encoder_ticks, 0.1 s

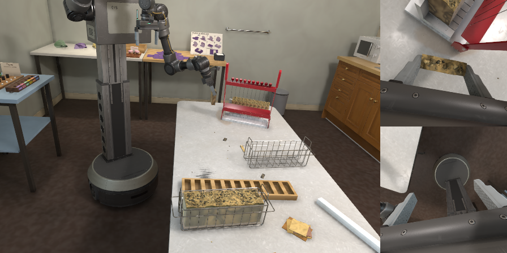R joints 129 -8 -98 120 -57 26 -137, 312 46 494, 0 0 -100, 0 -100 0, 110. L joints 1 15 19 110 -33 -96 72, 443 482 180, 24 38 -89, 84 -55 -1, 77. Torso joints 896. Base. Camera 1686 -706 750, -70 56 -44, 60 80 7
3518,1957,928,3417,1400,2344,490,110,2061,2220,2261,3294,1676,959,2866,77,896,0,0,2048

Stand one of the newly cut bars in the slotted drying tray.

3518,1957,928,3418,1400,2343,491,110,2054,2237,2149,3306,1687,906,3042,66,896,0,0,2048
